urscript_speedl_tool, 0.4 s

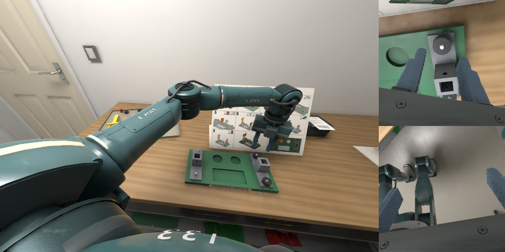R 431 139 -13, 0 100 0, 83 0 -55, 110. L 286 365 353, 0 100 0, 89 0 -46, 41. Base. Head 34 37. Camera 461, 0 60 80, 100 0 0

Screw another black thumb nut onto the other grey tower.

speedl(in_tool([0.000, 0.000, 0.000, 0.00, 0.00, 0.00]), a=5) # right
rq_move(0) # right
speedl(in_tool([-0.002, 0.000, -0.010, 0.00, 0.00, 0.00]), a=5) # left
rq_move(160) # left
set_base([0.000, 0.000, 0.000])
set_head([0.00, 0.00])
